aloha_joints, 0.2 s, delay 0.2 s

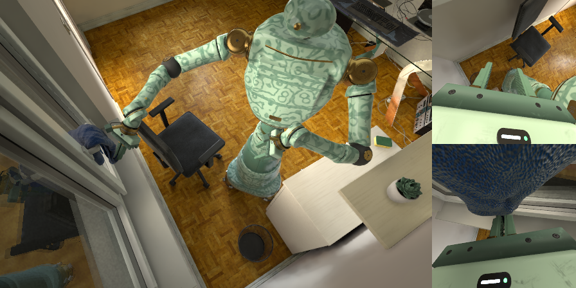R joints 51 60 -39 75 -150 66 9, 598 -560 1319, 69 -23 -69, -32 -95 0, 4. L joints 53 25 -62 120 -147 96 -28, 358 -25 1284, 11 -55 -83, -98 -19 -1, 50. Torso joints 637. Camera 848 -23 2236, -43 -17 -89, -36 93 -1
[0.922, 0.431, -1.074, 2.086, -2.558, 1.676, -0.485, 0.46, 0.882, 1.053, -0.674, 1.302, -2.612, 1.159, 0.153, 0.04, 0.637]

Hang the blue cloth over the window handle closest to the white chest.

[0.922, 0.431, -1.074, 2.086, -2.558, 1.676, -0.485, 0.46, 0.890, 1.049, -0.677, 1.291, -2.605, 1.166, 0.142, 0.35, 0.637]
